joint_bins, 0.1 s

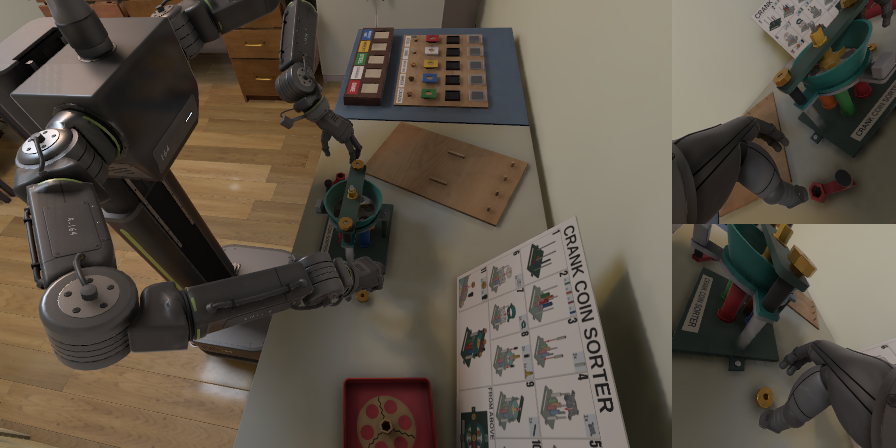R joints 92 53 -117 93 105 -29 -22, 548 -210 873, 0 0 -100, 62 78 0, 58, tips 13 4 105, 20 74 105, 5 74 105, -8 33 55, -18 33 49. L joints 102 45 -120 131 42 -62 90, 450 112 926, -1 -1 -100, -98 21 0, 55, tips 13 -5 105, 20 -73 106, 5 -73 105, -8 -34 56, -18 -33 50. Torso joints 722. Base. Camera 629 -543 1556, -19 57 -80, 98 19 -10

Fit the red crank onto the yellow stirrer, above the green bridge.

127 127 129 126 129 127 126 184 128 128 128 128 128 128 128 128 128 128 128 128 128 128 128 123 124 126 127 123 119 142 173 128 128 128 128 128 128 128 128 128 128 128 128 128 128 128 128 128 128 128
